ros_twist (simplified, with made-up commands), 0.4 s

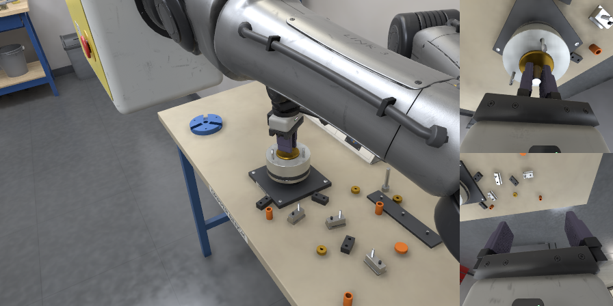R 283 -348 338, 0 0 -100, 0 -100 0, 94. L 321 28 125, 0 0 -100, -88 -48 0, 16. Base. Camera -140 -662 698, 32 75 -58, 88 -46 -11

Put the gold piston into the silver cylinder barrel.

right_twist: {linear: {x: 0.000, y: 0.000, z: 0.000}, angular: {x: 0.00, y: 0.00, z: 0.00}}
right_gripper: {position: 0.094}
left_twist: {linear: {x: 0.000, y: 0.000, z: -0.046}, angular: {x: 0.00, y: 0.00, z: 0.00}}
left_gripper: {position: 0.000}
cmd_vel: {linear: {x: 0.000, y: 0.000}, angular: {z: 0.000}}
